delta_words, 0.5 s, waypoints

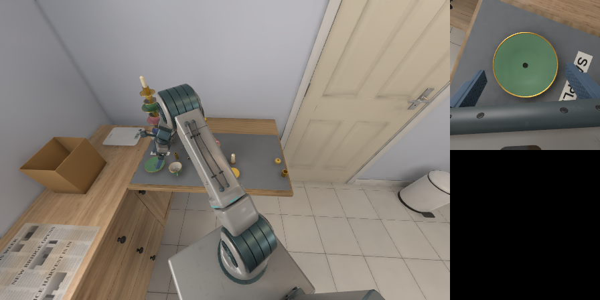R -363 668 550, -45 87 -19, -39 0 92, 110. Base. Head -31 48. Camera 1553, 0 74 67, 100 0 0

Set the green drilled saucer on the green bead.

R left 5 down 21 near 3 tipaway 0 B500500500 E501500
